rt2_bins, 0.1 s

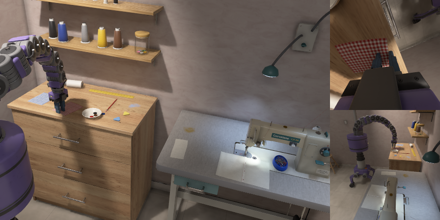R 645 22 76, 0 0 -100, -93 37 0, 23. Base. Camera -712 -779 953, 86 12 -49, 18 -98 6

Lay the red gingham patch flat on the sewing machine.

0 128 128 127 128 128 128 192 128 128 128
